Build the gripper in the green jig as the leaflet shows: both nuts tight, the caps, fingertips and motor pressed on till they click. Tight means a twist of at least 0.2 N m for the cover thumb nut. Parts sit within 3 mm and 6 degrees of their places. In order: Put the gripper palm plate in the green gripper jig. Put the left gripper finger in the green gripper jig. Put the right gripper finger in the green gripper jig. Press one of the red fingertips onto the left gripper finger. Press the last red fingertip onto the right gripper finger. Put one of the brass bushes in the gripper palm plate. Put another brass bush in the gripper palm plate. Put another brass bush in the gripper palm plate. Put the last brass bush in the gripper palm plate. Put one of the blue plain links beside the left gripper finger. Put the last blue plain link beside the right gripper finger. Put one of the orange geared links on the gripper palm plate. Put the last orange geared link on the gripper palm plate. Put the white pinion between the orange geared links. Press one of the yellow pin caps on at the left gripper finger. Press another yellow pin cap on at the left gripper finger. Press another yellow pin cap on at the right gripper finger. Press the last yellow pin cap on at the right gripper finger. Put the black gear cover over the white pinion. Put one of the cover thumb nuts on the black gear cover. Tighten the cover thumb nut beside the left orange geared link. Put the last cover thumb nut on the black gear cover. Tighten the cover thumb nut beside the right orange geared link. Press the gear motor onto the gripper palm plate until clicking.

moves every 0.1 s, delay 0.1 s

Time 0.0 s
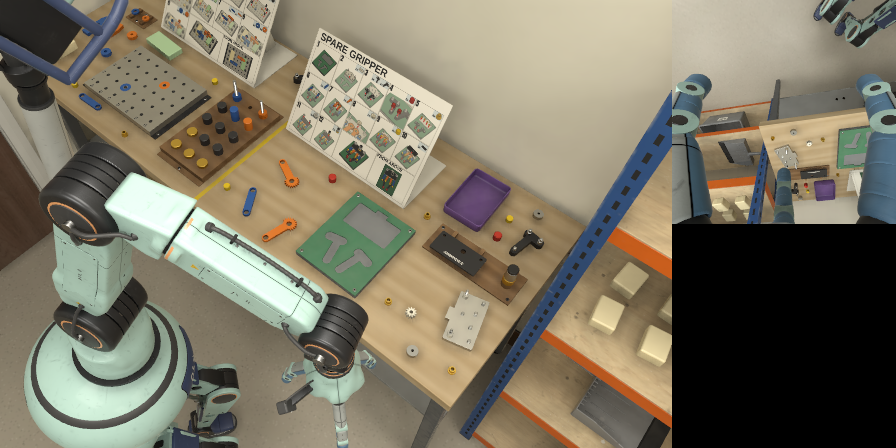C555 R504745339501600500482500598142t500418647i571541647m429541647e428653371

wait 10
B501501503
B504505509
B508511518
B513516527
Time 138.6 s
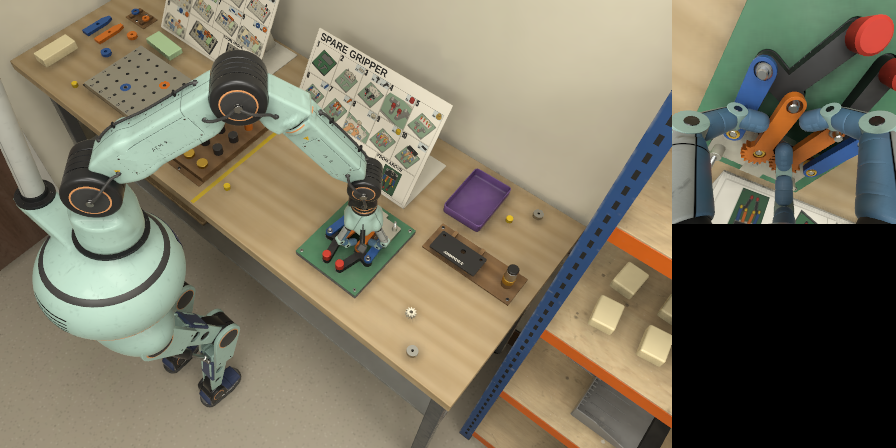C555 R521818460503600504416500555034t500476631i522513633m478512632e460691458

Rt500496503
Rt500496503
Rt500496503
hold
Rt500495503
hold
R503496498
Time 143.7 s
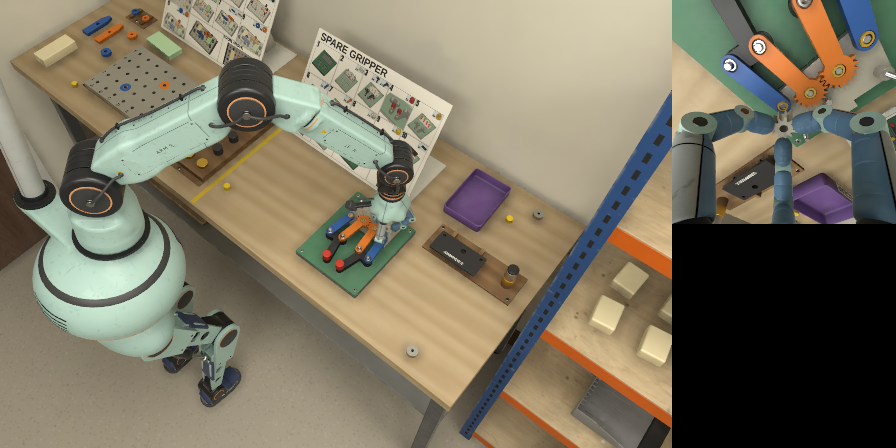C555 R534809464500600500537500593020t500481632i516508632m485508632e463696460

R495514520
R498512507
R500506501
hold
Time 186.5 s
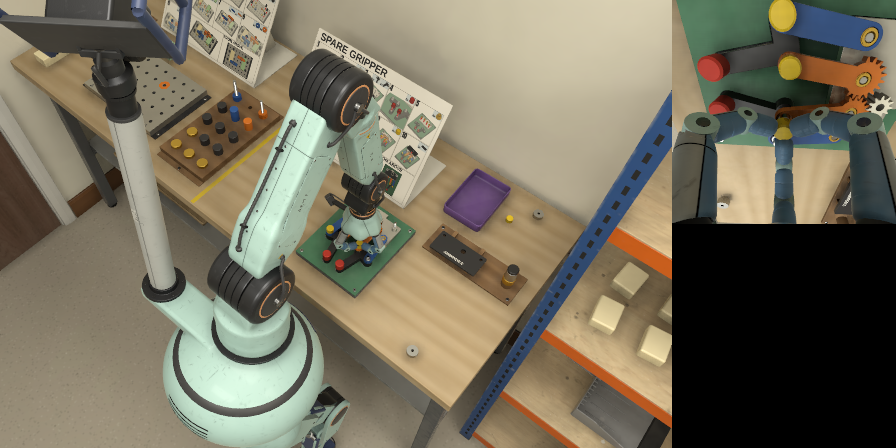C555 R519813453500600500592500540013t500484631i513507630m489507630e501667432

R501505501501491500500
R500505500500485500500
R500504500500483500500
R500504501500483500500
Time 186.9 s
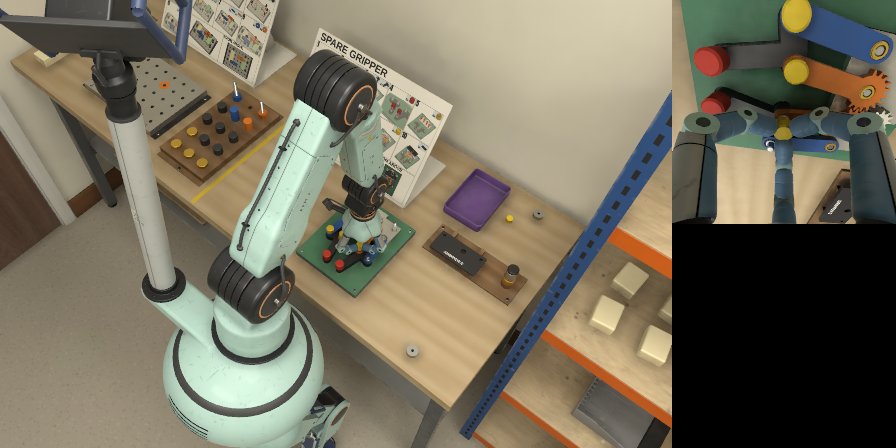C555 R519816453500600501584499554013t500484631i513507630m489506630e503669434

R500502500500490500500
hold
hold
R500503500
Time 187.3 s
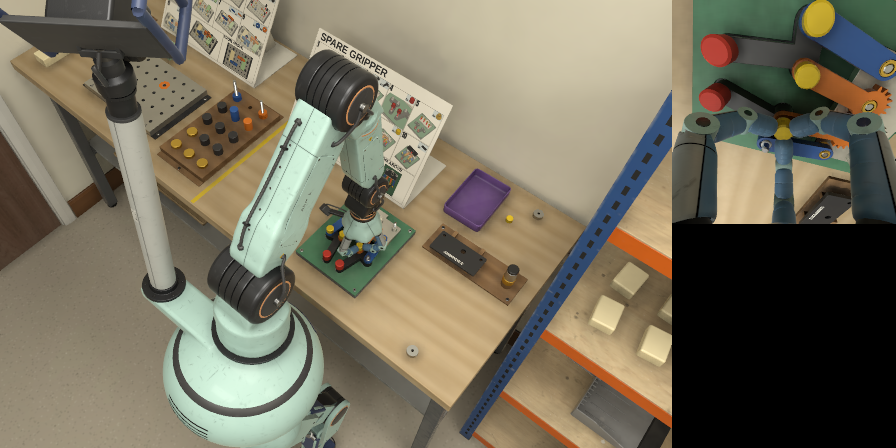C555 R519816453500600501577499564013t500484631i513507630m489506631e503670434

R500505501
R500505500
R500507500
hold
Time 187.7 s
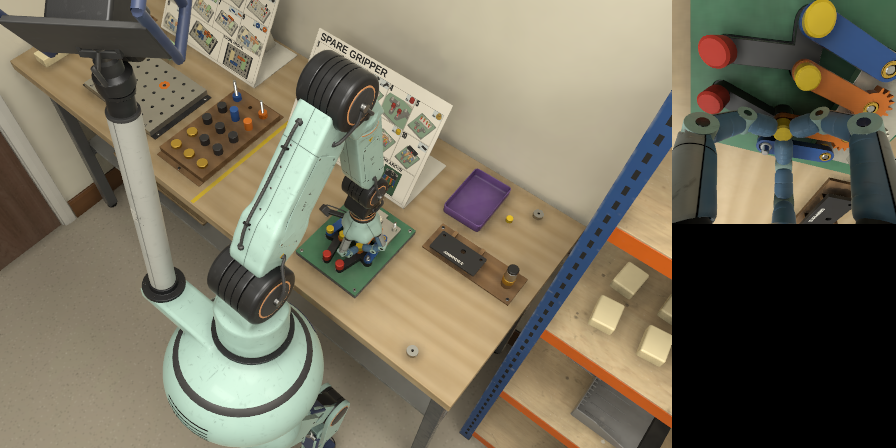C555 R519817453500600501577499564013t500484631i513507630m488506630e504670435

hold
R501503500t500507496i491494495m508495495
R501501500t500502499i497498499m503498499
R500500500t500499500i501501500m499500500
R501497500t500497500i503502500m497502500
R502489501t500496500m497502500
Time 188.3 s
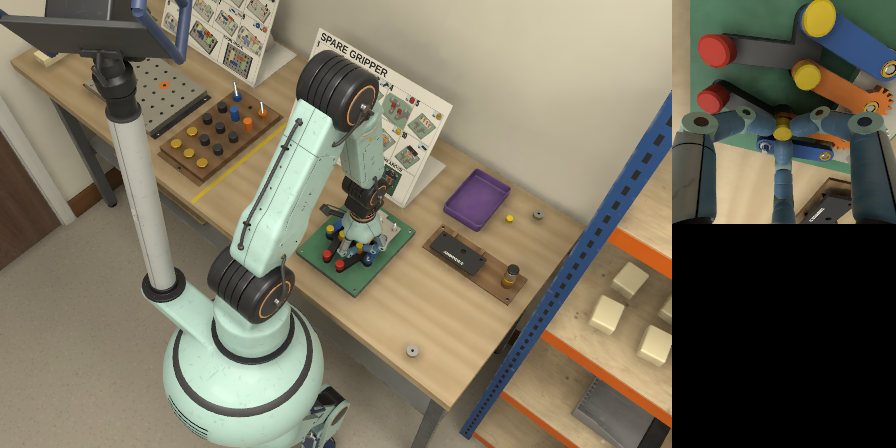C555 R519817453500600501577499564016t500483631i514507630m488506631e504670435

R507481502
R526480507500502500500t500499500i501501501m497502501
R548483513500505500500t500499501i502502502m496502501
R560491516500506500500i503502502m497502501
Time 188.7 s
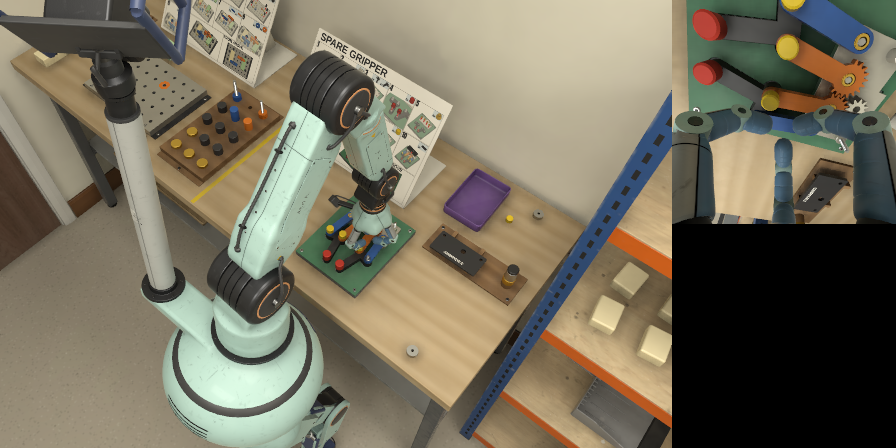C555 R527809456500600501578499562022t500479631i516509630m484508631e502667430

R564497517500507500500t500499501m497502501
R566500518500507500500i502501501
R568500518500506499500m499501501
R567500517499506499500
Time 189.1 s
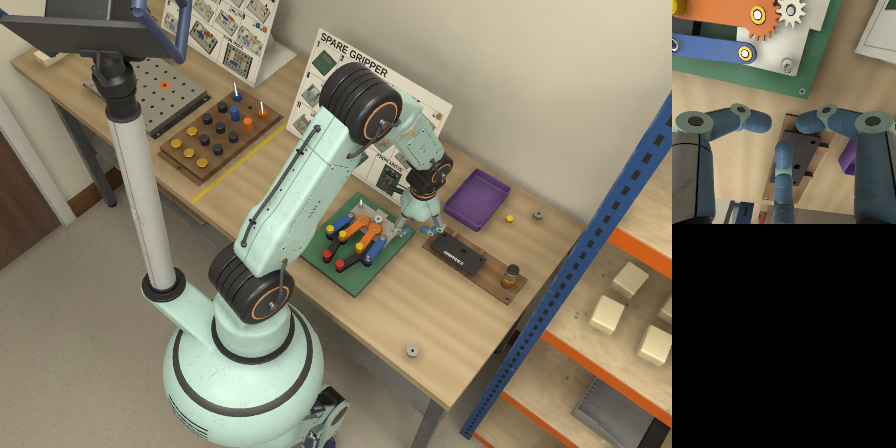C555 R555808463499600501584500554027t500478632i519511632m481510632e513673431

R566500517500507499500
R566501518500507499500
R567501518500506499500
R567501518500506499500
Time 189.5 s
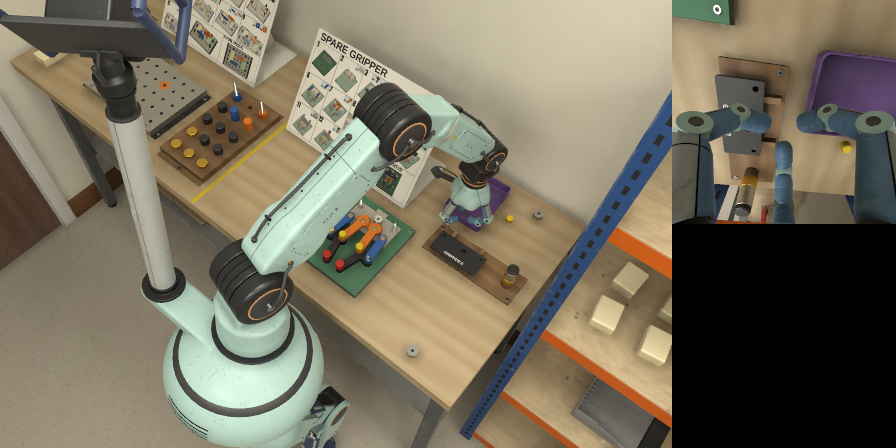C555 R584807470499600500589501545028t500478632i519511632m481511632e527687434

R566502518500507499500
R559510516501506499500
R549519514501505498500
R533525509500504498500
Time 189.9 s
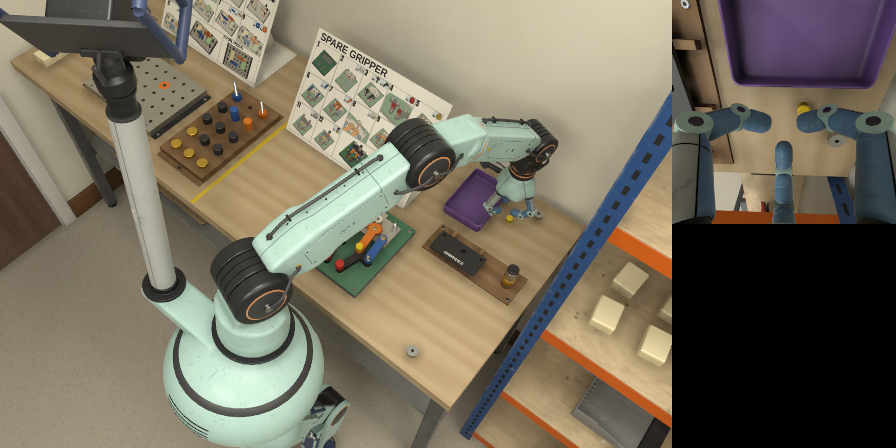C555 R611810477499600500593501537028t500478632i519511632m481511632e540710436

R514528505
R503521502501501499500
R500509501
hold
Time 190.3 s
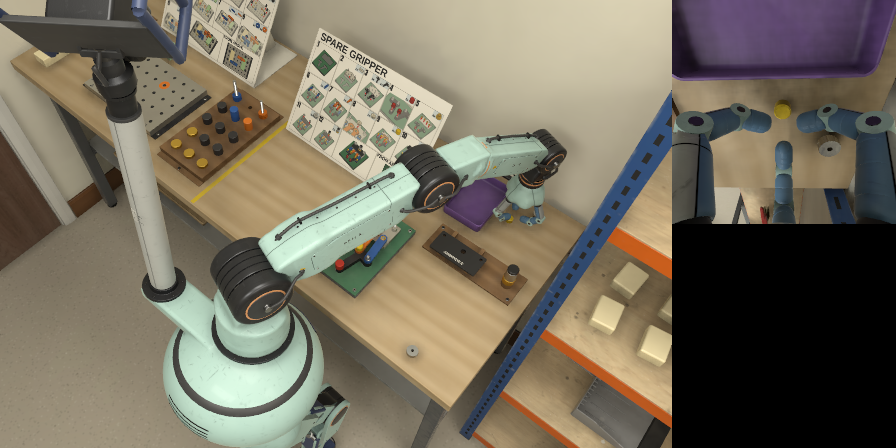C555 R617819479500600500594500534028t500478632i519511632m481511632e545729437

hold
R498506502
R496512502
R497515501
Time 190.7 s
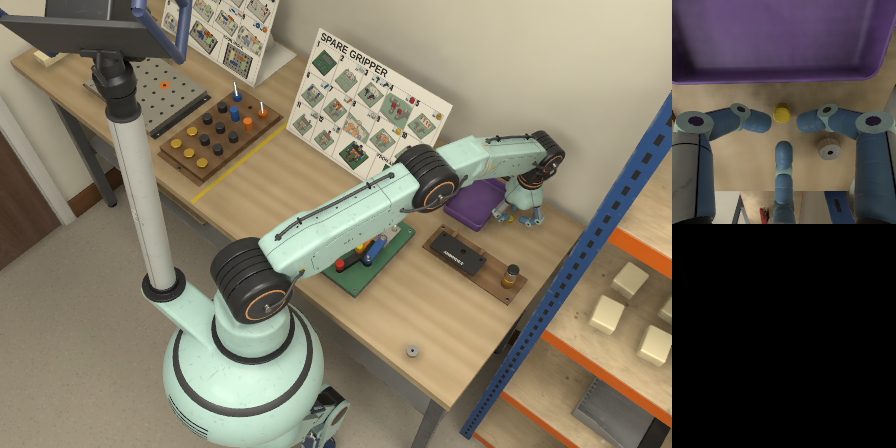C555 R616821479500600501594500534028t500478632i519511632m481511632e545729438

R499514501
R500509500
R500503500
hold
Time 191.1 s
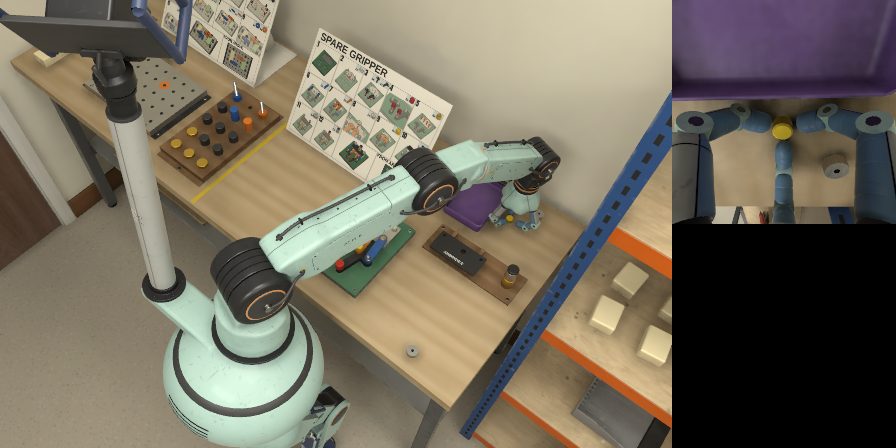C555 R616826480500600501594500534028t500478632i519511632m481511632e546732438

hold
Rt500506500i495497500m505497500
Rt500502500i498499500m502499499
R500499500t500505498i494496497m506496496
Rt500504500i496498500m504498500
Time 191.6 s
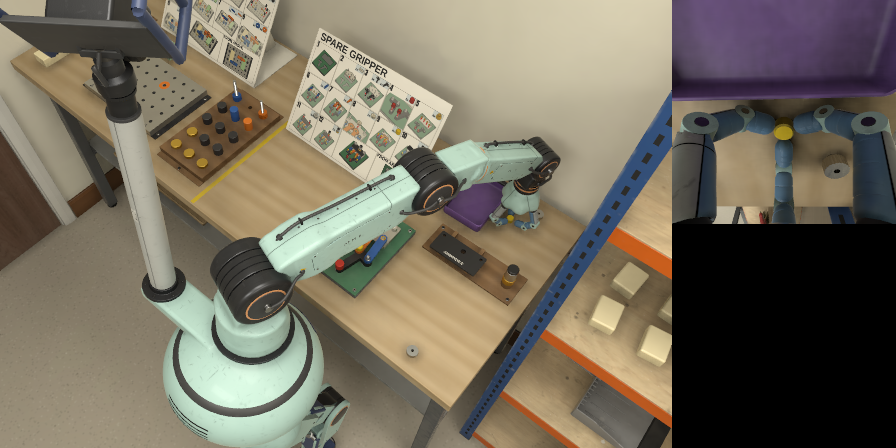C555 R616826480500600501594500534021t500482632i516509632m484509632e546732438

Rt500503501
Rt500497501i502501501m502499502
Rt500500499i499499500m501500500
Rt500505496i493495495m506497495
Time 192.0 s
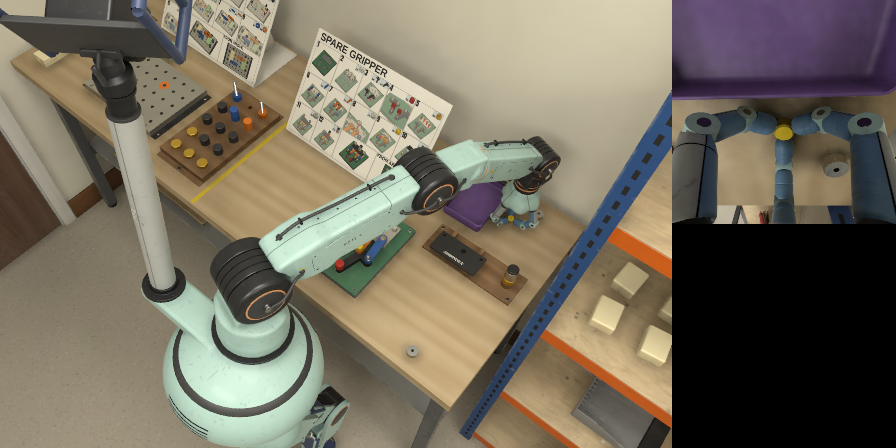C555 R616826480500600501594500534017t500482633i515509633m487507632e546732438

Rt500510494i487492491m511494491
Rt500508496i489494492m509494493
R500498500m508495495
R500487500
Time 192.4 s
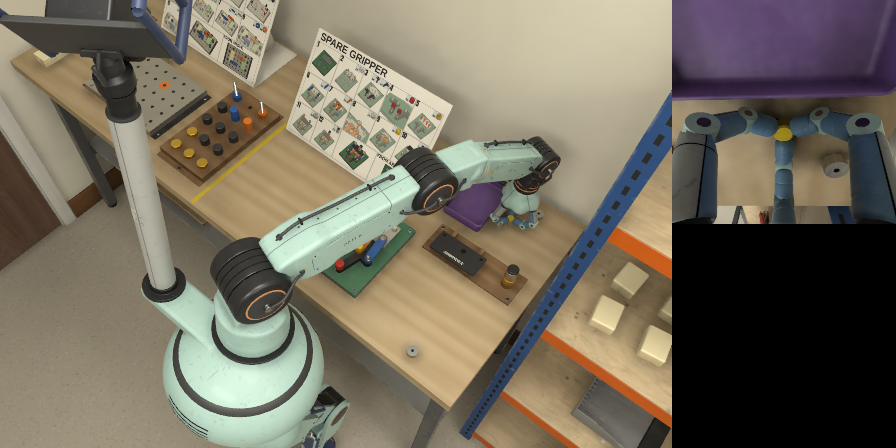C555 R616826480500600501594500534013t500485631i513508631m488507631e546732438

R498474499
R486463495500502500500i491494493m509495494
R470460489499504500500
R454471483499505500500t500507496i490493493
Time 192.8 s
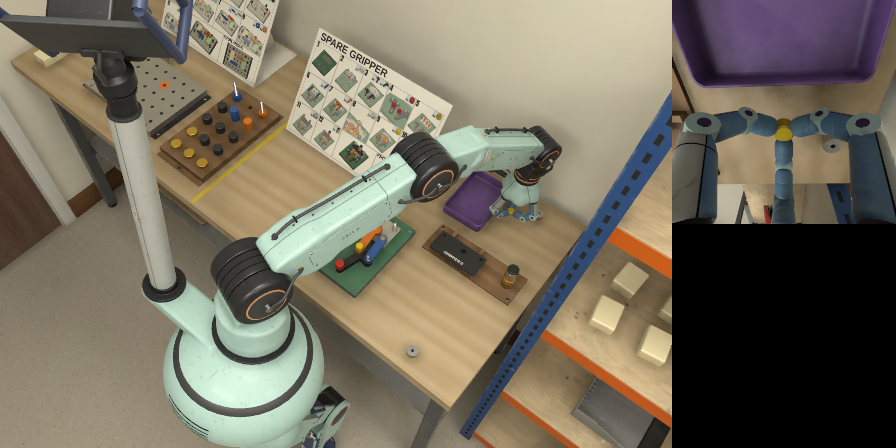C555 R612814478501600501595499532013t500485631i513508631m488507631e543721437

R442487479500505500500t500508495i488492491m511494492
R437496477500505501500t500510494i487492490m512493491
R436499477499505501500m513493491
R437500477499505501500i486491489
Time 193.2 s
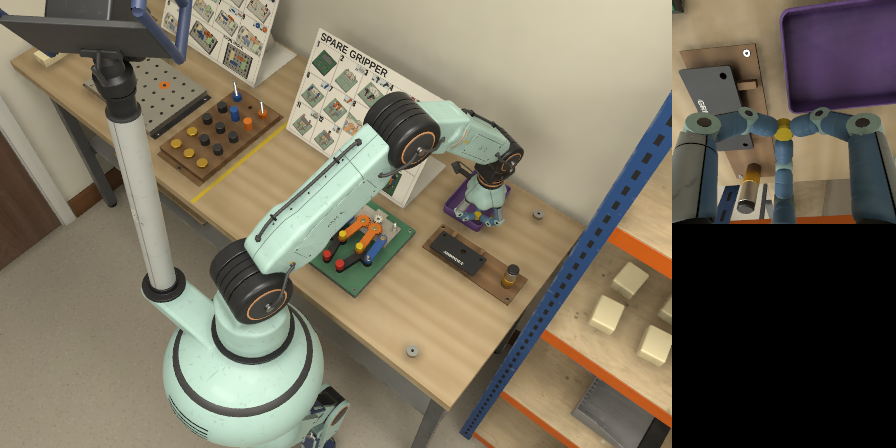C555 R587808469501600501597499525013t500485631i513508631m489507631e531692434

R436500477499506501500
R437500477500506501500
R437500477500505501500
R437500477499505501500
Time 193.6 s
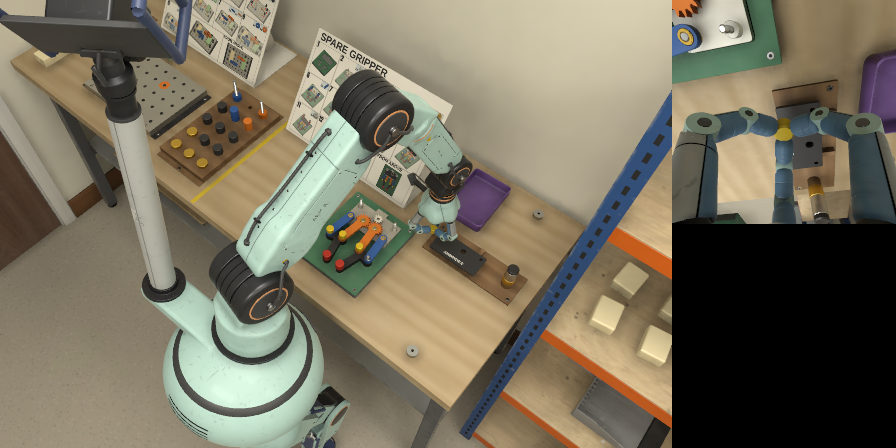C555 R559808459501600501599498517013t500485631i513508632m489507631e518676430

R439501477499505501500
R440501478500505501500
R446503480500505501500
R461509486
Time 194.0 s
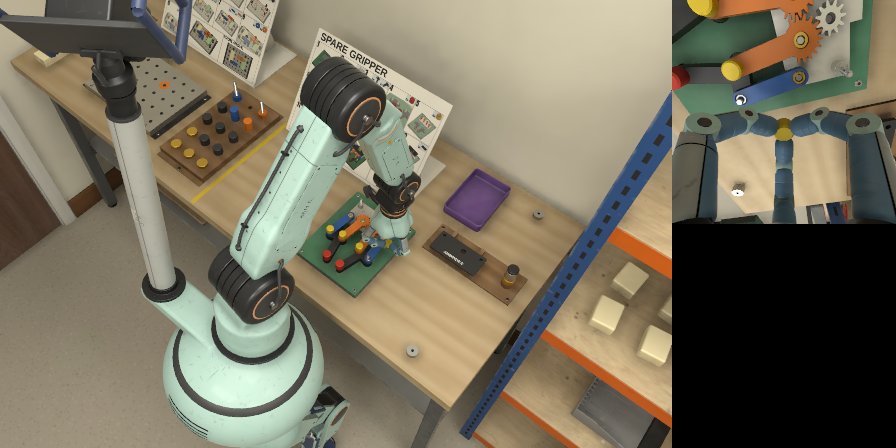C555 R533808449501600501600498509013t500485631i513508632m489507631e506667427

R477515492499501501500t500509495i488493491m511494492
R491512497t500507496i490494493m508495494
R498506499500501501500
R500502500
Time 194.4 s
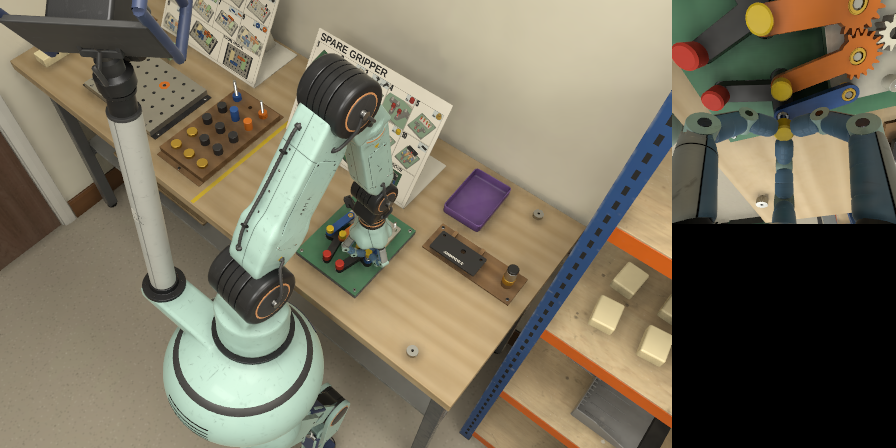C555 R524813446501600500600499507013t500485631i513508632m489507631e504667429

hold
hold
R500501500
R501503499501500499500
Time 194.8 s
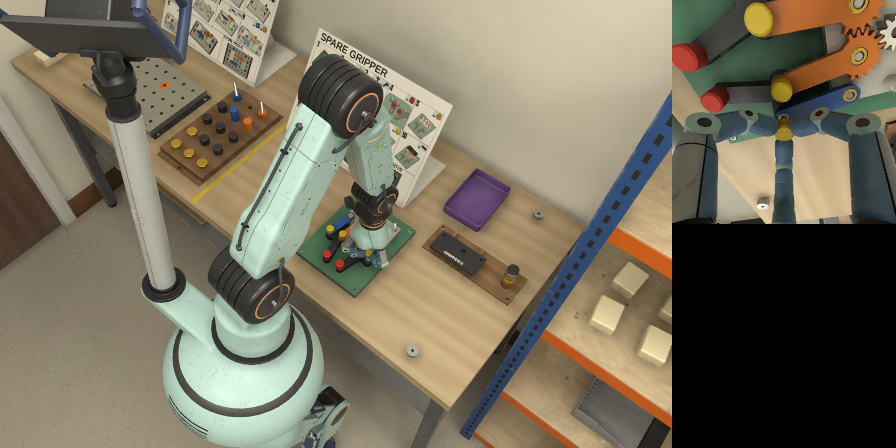C555 R524814446500600500600500506013t500485631i513508632m489507631e505668429

R501504499501495499500
R501505500501488500500
R500505500500483500500
R500504500500482500500
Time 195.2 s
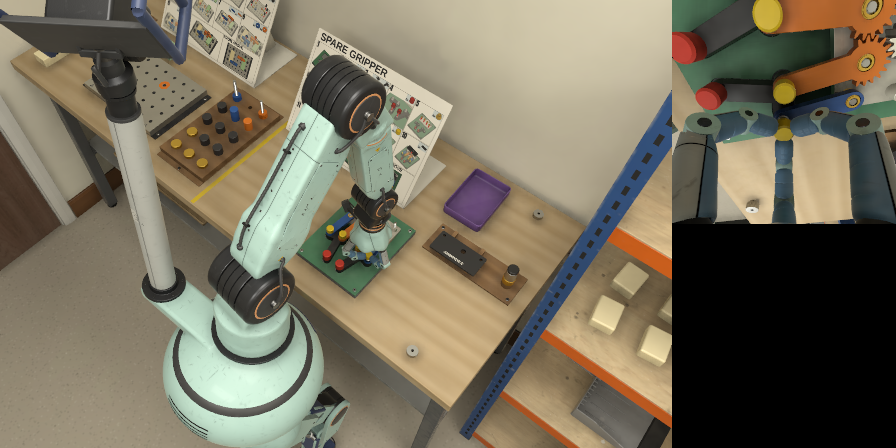C555 R524815446501600501598499518013t500485631i513508632m489507631e506669430

R500504500500486500500t500508495i489493492m510495494
R501502500500493500500t500507496i490493493m508496495
Ri490494493
hold
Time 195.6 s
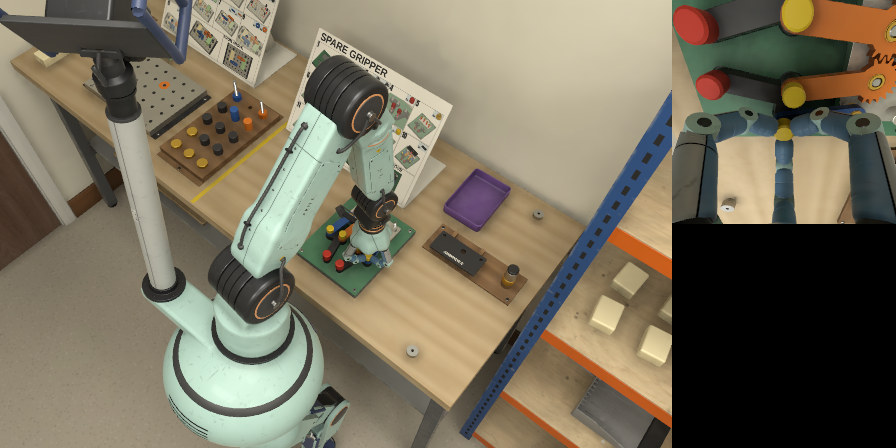C555 R524817446501600501594499534013t500485631i513508632m489507631e507670431

hold
R500503500i489493492m509495494
R500505500t500509495i488492491m510495493
R500506500t500510494i486492490m512494492
R500507500i486491489
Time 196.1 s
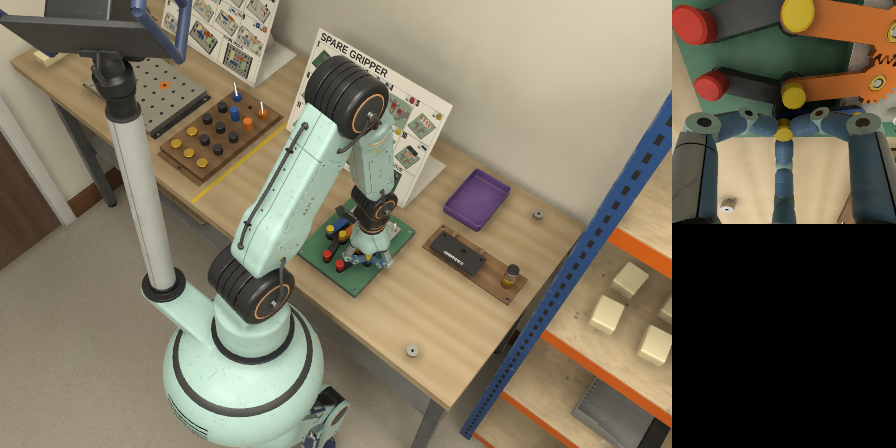C555 R524817446501600501594499534013t500485631i513508631m489507631e508670431

hold
Rm513492491
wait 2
R501504500t500505497i492495496m507496496
R501502500t500501500i499500500m501500500
R500500500t500498500i502501500m498501500
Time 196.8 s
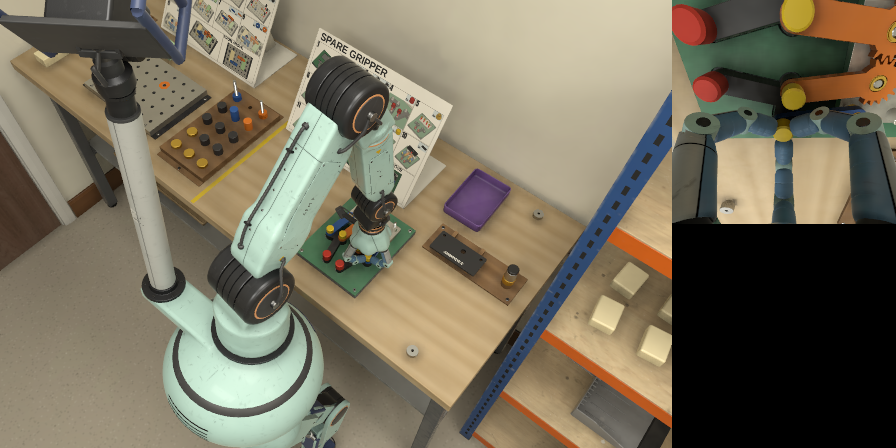C555 R524817446501600501594499534013t500484631i513507631m489506630e508670431

R500499500t500497500i503502500m497502500
R500496500
R500492500
R500485500499500500500m498501500
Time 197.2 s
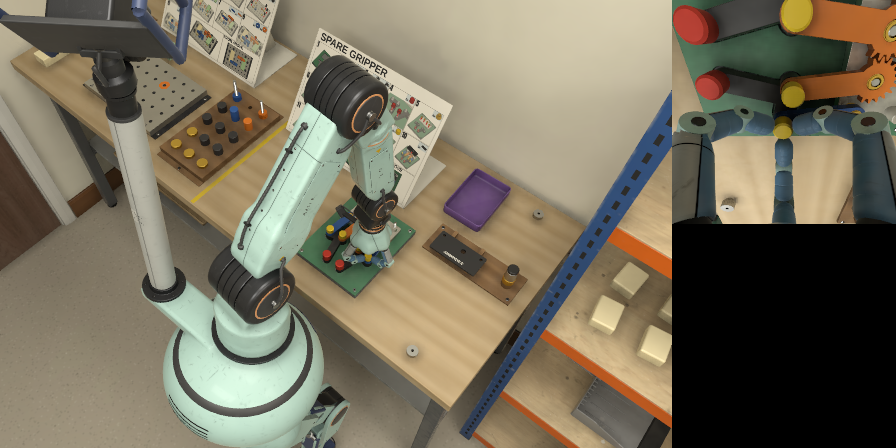C555 R524816446501600501594499534019t500481631i516509631m486508630e507669431

R500480500t500499501i501501501m497502501
R500486500m497502502
Rt500499501i501501501
hold
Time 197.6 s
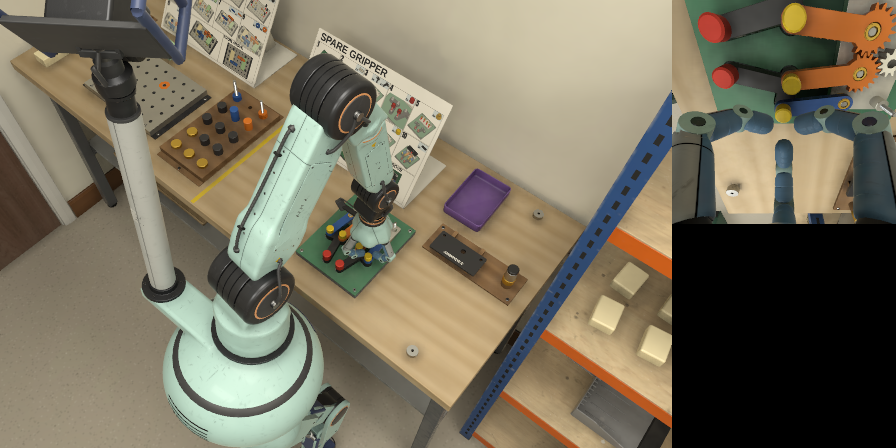C555 R524810446501600501594499534023t500480632i516510632m483510632e502665426

Ri501500501
R501500500t500494500i506503500m494503500
R505500500500499500500t500487503i516509507m484509507
R511501501500497500500t500481511i521512512m479512512
